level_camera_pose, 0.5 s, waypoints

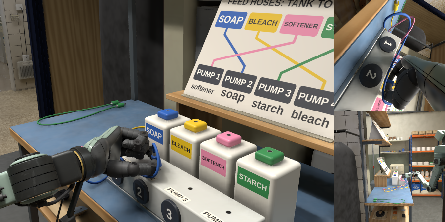R -14 335 669, 98 15 15, -14 -10 99, 2, tips 23 41 129, 24 70 131, 8 54 76, -14 51 67. Base. Camera 443, 0 32 95, 100 0 0
R496584417598515515486490599002t500500500i500500500m500500500r500500500 B500500500

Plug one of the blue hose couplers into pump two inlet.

R497585418596523514487494599000t502522487i505478486
